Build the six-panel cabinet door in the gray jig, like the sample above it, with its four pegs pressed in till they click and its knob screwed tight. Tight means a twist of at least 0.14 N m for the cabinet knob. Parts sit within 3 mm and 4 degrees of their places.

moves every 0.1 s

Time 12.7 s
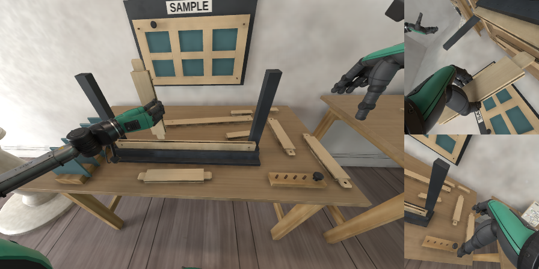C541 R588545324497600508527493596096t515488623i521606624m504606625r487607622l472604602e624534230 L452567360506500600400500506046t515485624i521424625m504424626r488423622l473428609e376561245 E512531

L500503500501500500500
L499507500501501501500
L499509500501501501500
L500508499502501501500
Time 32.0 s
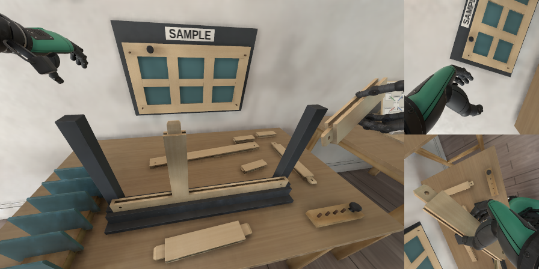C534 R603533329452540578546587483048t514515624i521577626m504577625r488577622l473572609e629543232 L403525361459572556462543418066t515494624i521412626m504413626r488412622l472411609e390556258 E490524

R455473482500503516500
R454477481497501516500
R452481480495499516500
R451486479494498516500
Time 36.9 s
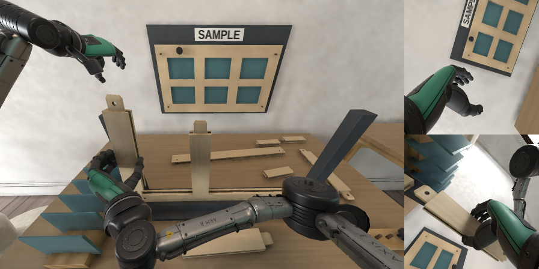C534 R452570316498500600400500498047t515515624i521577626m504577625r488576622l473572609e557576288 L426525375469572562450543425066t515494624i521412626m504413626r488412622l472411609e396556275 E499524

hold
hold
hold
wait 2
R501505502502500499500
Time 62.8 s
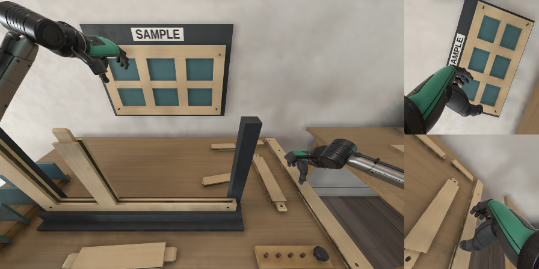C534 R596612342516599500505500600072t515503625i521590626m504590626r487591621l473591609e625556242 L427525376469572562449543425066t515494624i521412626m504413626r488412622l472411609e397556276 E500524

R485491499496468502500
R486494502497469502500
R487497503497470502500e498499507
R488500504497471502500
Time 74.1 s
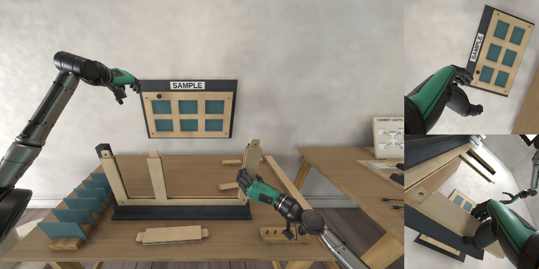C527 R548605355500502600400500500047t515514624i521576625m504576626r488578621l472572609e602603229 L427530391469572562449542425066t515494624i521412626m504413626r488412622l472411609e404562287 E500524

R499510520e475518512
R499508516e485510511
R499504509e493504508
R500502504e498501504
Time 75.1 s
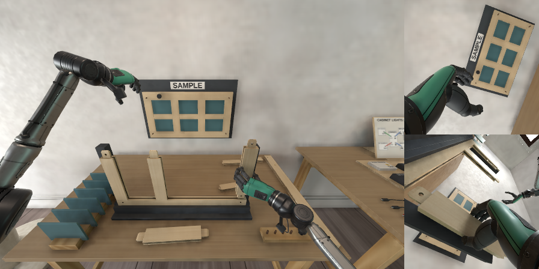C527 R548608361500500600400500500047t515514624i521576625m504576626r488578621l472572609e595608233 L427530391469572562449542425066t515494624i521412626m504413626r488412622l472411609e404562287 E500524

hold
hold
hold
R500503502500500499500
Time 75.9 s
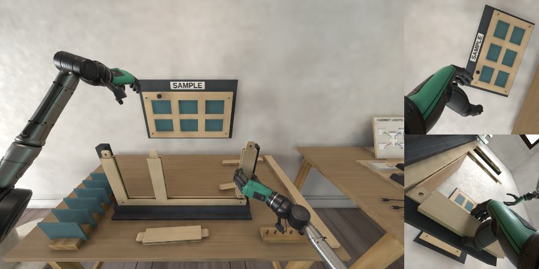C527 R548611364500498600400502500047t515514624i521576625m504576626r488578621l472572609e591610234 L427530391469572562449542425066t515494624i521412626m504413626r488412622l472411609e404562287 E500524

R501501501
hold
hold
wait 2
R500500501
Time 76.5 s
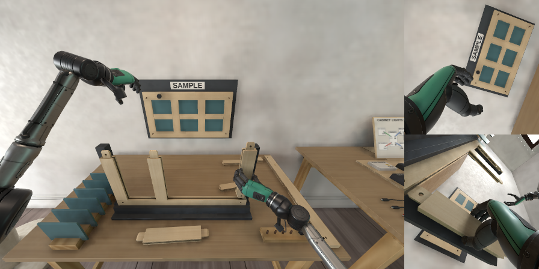C527 R549612364501498600400503501047t515514624i521576625m504576626r488578621l472572609e590611234 L427530391469572562449542425066t515494624i521412626m504413626r488412622l472411609e404562287 E500524

R500502502
R500504502
R500505501
R500506501
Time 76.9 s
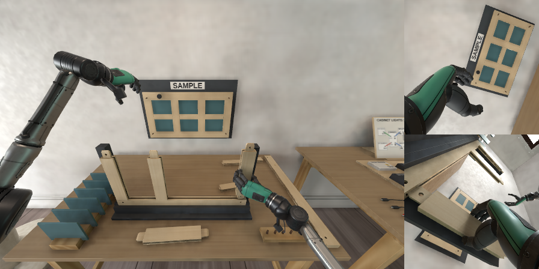C527 R549613364501498600400503501047t515514624i521576625m504576626r488578621l472572609e588611235 L427530391469572562449542425066t515494624i521412626m504413626r488412622l472411609e404562287 E500524

R500506501
R500505501
R500505500
R500505500e490505499
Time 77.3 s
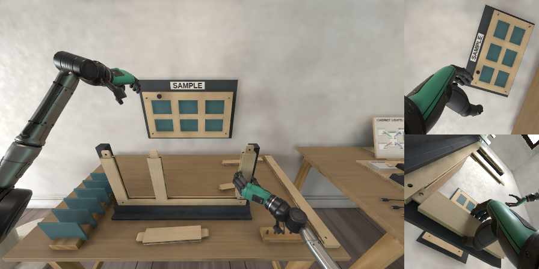C527 R549616364501498600400503501047t515514624i521576625m504576626r488578621l472572609e587612234 L427530391469572562449542425066t515494624i521412626m504413626r488412622l472411609e404562287 E500524

R500505500e484507499
R500505500501500500500e480508499
R500505500e476508499
R500505500e469509500
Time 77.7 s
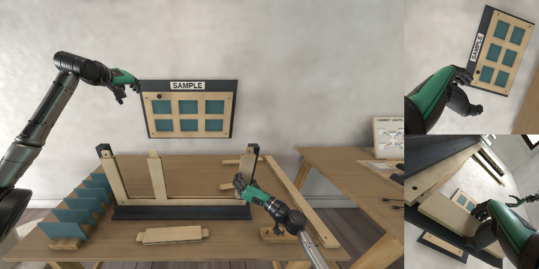C527 R549619364501497600400503501047t515514624i521576625m504576626r488578621l472572609e578616233 L427530391469572562449542425066t515494624i521412626m504413626r488412622l472411609e404562287 E500524

R500505500e463509501
R500505500499500500500e471506502
Re487503501
hold
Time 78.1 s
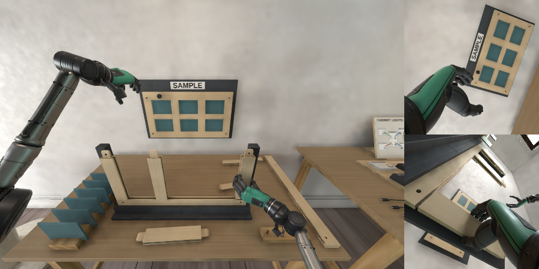C527 R549620364501498600400503501047t515514624i521576625m504576626r488578621l472572609e567618233 L427530391469572562449542425066t515494624i521412626m504413626r488412622l472411609e405561287 E500524

hold
hold
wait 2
R499500500
R499501500
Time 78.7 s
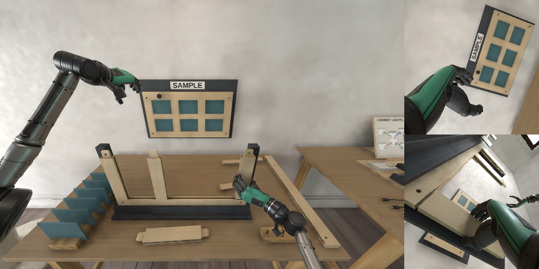C527 R549620364501498600400503501047t515514624i521576625m504576626r488578621l472572609e567618233 L427530391469572562449542425066t515494624i521412626m504413626r488412622l472411609e404561287 E500524

hold
R500500500e494501501
R500500500e492501501
Re496500500
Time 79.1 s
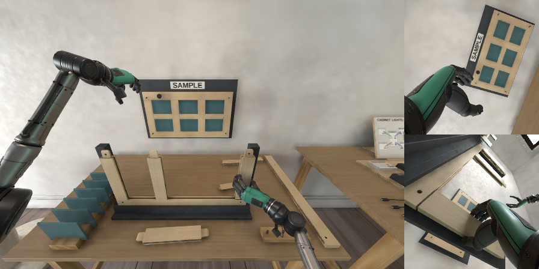C527 R549621364501498600400503501047t515514624i521576625m504576626r488578621l472572609e565619233 L427530391469572562449542425066t515494624i521412626m504413626r488412622l472411609e405561287 E500524

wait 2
Rt502540488i500478495m500486496r500495500
R500500500
R500501499499500500500e507499499
Re504500499
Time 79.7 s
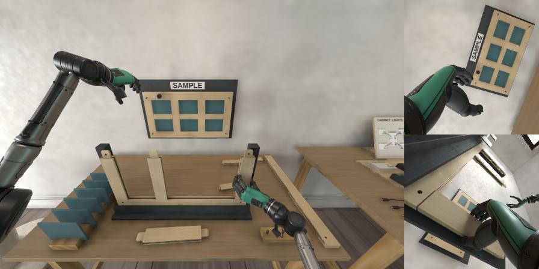C527 R549621364501499600400503501047t515514624i521576625m503576626r488578622l472572609e566618233 L427530391469572562449542425066t515494624i521412626m504413626r488412622l472411609e405562287 E500524

R500501500e494501501
Re491501501
hold
hold
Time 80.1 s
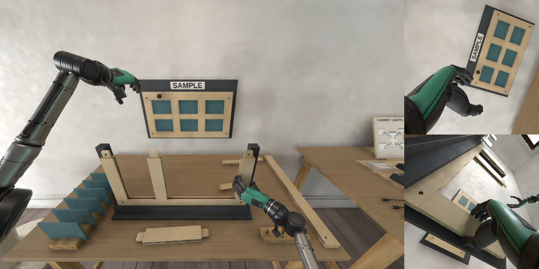C527 R549622364501499600400503501047t515514624i521576625m503576626r488578622l472572609e564619234 L427530391469572562449542425066t515494624i521412626m504413626r488412622l472411609e405561287 E500524

hold
Rt501527494i500485497m500491497r500496499
Rt500507500i500496500m500498500r500499500
Rt500499500i500501500m500501500r500501500l500501500
Rt500499500i500502500m500502500r500502500l500502500
Rt500499500i500502500m500502500r500503500l500503500
Rt500499500i500502500m500502500r500503500l500503500
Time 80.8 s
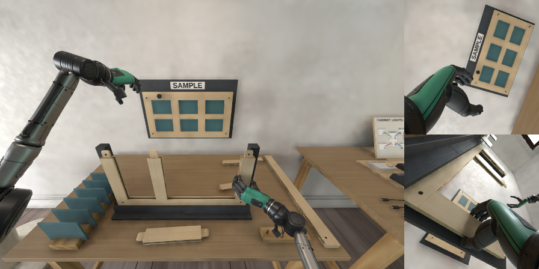C527 R549621364501499600400503501053t515511625i521579626m503579626r487580622l472574609e564619234 L427530391469572562449542425066t515494624i521412626m504413626r488412622l472411609e404562287 E500524

R500500499t500495499i500506500m500506500r500506500l500509500
Rt500493500i500510500m500510500r500510500l500515500
Rt500495500i500507500m501507500r500507500
Rt500499500r500502500
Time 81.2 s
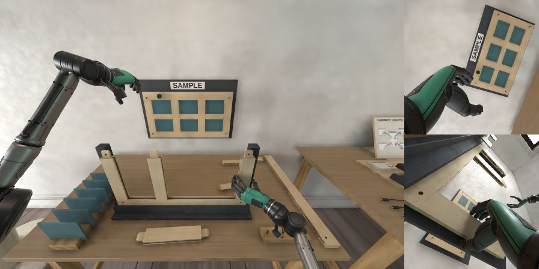C527 R549622364501499600400503501068t515505624i521587626m504587626r487589622l472589609e564619233 L427530391469572562449542425066t515494624i521412626m504413626r488412622l472411609e405562287 E500524

R500500498 L502501497499500499500t500503500i500497500m500497500r500497500l500497499
R500500491e509499490 L508505489497498497500
R503499482499500500500e519498481 L514510479494496494500
R510496475496501501500e529495473 L520515469492494491500
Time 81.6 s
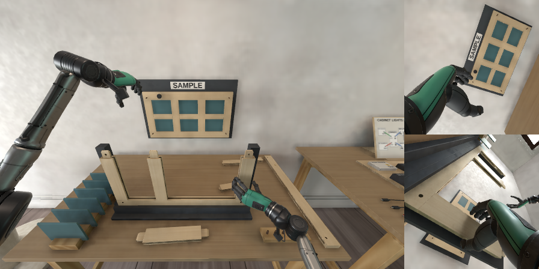C527 R549622360501500600400503501067t515506624i521588626m504587626r487588622l472590609e568618229 L430533386471577557454541422072t515496624i521410626m504410626r488409622l472408608e404563286 E500524

R519492473493503503500e531492471 L524520464491493490500
R529488477490505504500 L523525463490493491500
R536486483487506505500 L521529464490493491500
R538485486485506506500 L519532466491492492500
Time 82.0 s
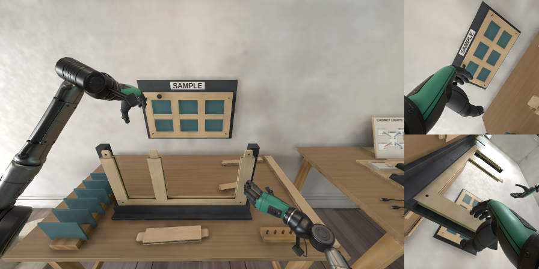C527 R561618350507515599400498508067t515506624i521588626m504587626r487588622l472590609e581614219 L440544370478587544468536413072t515497624i521409626m504410626r488409622l472408608e403570283 E500524

R535486487486506506500 L518534467492492494500
R526490490490505504500 L516537467493493495500
R516494494494503502500 L514539468493493496500
R507496498 L512540469494493497500
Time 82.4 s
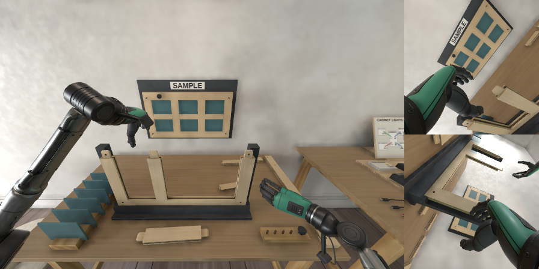C527 R573614346513530594401493515067t515506624i521588626m504587626r487588622l472590609e589610216 L447560355481592533481530406072t515497624i521409626m504410626r488409622l472408608e402579278 E500524

L512542471495493498500
R500500500 L511543473495494498500
L511544474495494498500
L511545476495494498500
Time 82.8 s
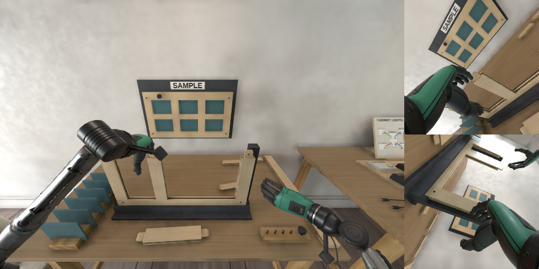C527 R573613345513531594401493516067t515506624i521588626m504587626r487588622l472590609e590610215 L452579342481595525491524403072t515497624i521409626m504410626r488409622l472408608e401588269 E500524

L510546479495495498500
L511547483495496497500
L511549486495496497500
L511550489496496497500
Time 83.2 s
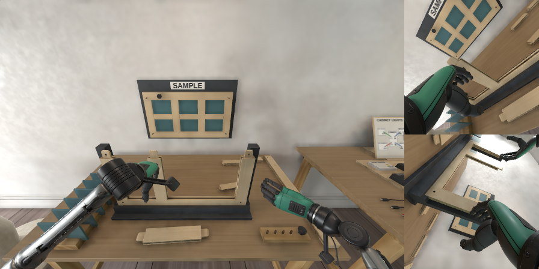C527 R573613345513531594401494516067t515506624i521588626m504587626r487588622l472590609e590610215 L457599334484597517499517402072t515497624i521409626m504410626r488409622l472408608e402596259 E500524

L511550493496497497500e502512482
L511550497495498496500e503510485
L510550500495498496500e505511487
L511550503496499495500e507511489
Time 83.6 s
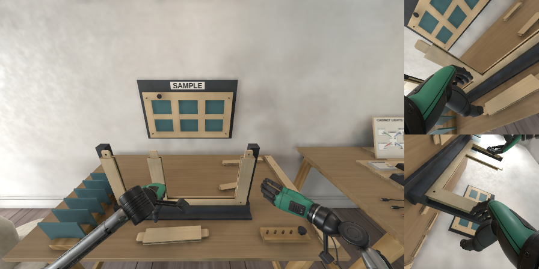C527 R573613345513531594401494516067t515506624i521588626m504587626r487588622l472590609e590610216 L462619332488599511503511401072t515497624i521409626m504410626r488409622l472408608e404601252 E500524

L511551506496499495500e509510491
L510550507496499495500
L510549507497500495500
L509545506497500496500
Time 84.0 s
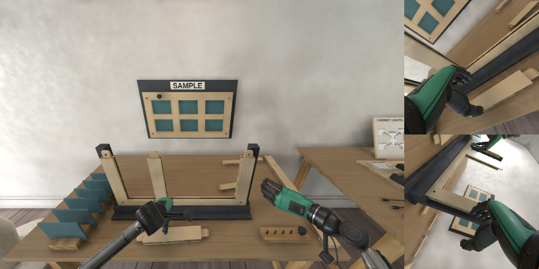C527 R573613345513531594401494516067t515506624i521588626m504587626r487588622l472590609e590610215 L467644335496600504505504400072t515497624i521409626m504410626r488409622l472408608e408606249 E500524

L507540505497500496500
L505537505
L503532503499499498500
L501522501
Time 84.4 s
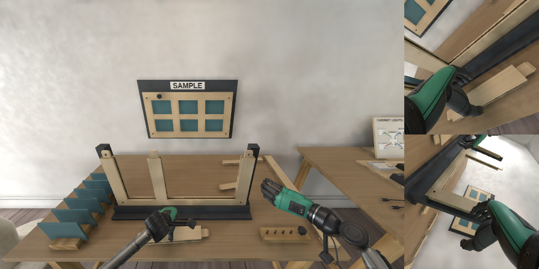C527 R573613345513531594401494516067t515506624i521588626m504587626r487588622l472590609e590610215 L470661336499600500506500400072t515497624i521409626m504410626r488409622l472408608e413609248 E500524

L501513500
L500506500
hold
hold
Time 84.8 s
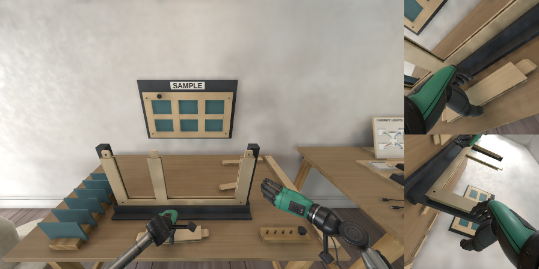C527 R573613345513531594401494516067t515506624i521588626m504587626r487588622l472590609e590610215 L470664336500600500506500400072t515497624i521409626m504410626r488409622l472408608e414609248 E500524

hold
L501506500
L501512500500501500500t500497500i500502500m500503500r500502500l500503501
L501515499t500495500i500504500m500505500r500505500l500505501e500501501
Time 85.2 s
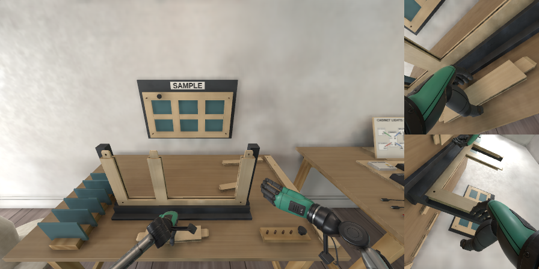C527 R573613345513531594401493516067t515506624i521588626m504587626r487588622l472590609e590610215 L470668336500600500505500400069t515495624i521410626m504411626r488410622l472410609e415610248 E500524

L501514499t500495500
L500509500t500495500i500504500m500505500r500505500l500505500
Lt500496500i500504500m500505500r500505500l500505500
Lt500496500i500504500m500506500r500505500l500505500
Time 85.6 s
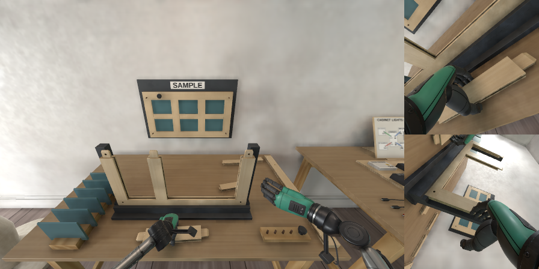C527 R573613345513531594401494516067t515506624i521588626m504587626r487588622l472590609e590610215 L470671336500600500505500400058t515490624i521416626m504418626r488417622l472417609e415610248 E500524

Lt500496500i500504500m500506499r500505500l500505500
Lt500496500i500505500m500506499r500505500l500505500
Lt500501500i500505500m500501500r500505500l500505500
Li500505500r500505500l500505500
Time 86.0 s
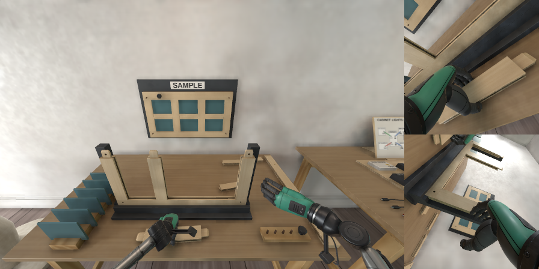C527 R573613345513531594401494516067t515506624i521588626m504587626r487588622l472590609e590610215 L470671336500600500505500400052t515488625i521421626m504422626r488421622l472423609e415610248 E500524

Li500505500r500499500l500505500
Li500502500l500505500
Lt500484499i500506499m500505499r500502499l501500500
L500498500t502468494i500514497m501509498r500504499l500498500
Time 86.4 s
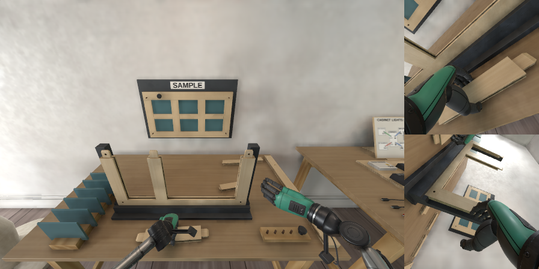C527 R573613345513531594401494516067t515506624i521588626m504587626r487588622l472590609e590610215 L470671336500600500505500400049t515488625i521423626m504423625r488422621l473427609e415610248 E500524

L500493500t503458489i500521495m501511497r500505499l500498500
L501485500501501500500t503461489r500505499
L503478499502502502500t502460488i499524494m500514496r500506499l500503500
L506473499504504504500
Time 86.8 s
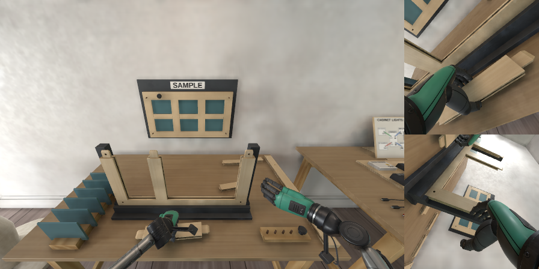C527 R573613345513531594401494516067t515506624i521588626m504587626r487588622l472590609e590610215 L471664336498600502503502400046t516485624i521423625m504423625r488422621l472427609e414609248 E500524

L511469499509507508500
L515466499513511512500
L519463498515514515500
L521461498517515517500
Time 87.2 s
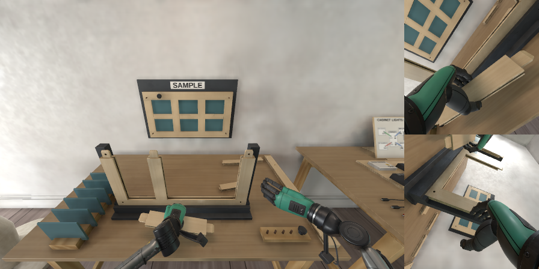C527 R573613345513531594401494516067t515506624i521588626m504587626r487588622l472590609e590610215 L478648336482595524483521404046t516485625i520423625m504424625r487423621l472429609e413608249 E500524

L522461498518516518500e500496510
L522461498519516518500e499494511
L522462498519516518500e499495511
L522463498519516518500e500495511
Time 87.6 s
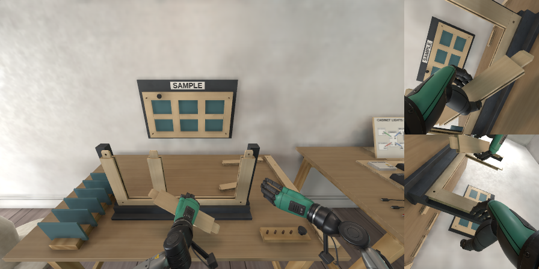C527 R573613345513531594401493516067t515506624i521588626m504587626r487588622l472590609e590610215 L487631336467576556453538420046t516485625i520423625m504424625r487423621l472429609e413607253 E500524

L522464500519515518500e501495512
L522465502519514518500e501494514
L522470505519514519500
L521474510519514519500
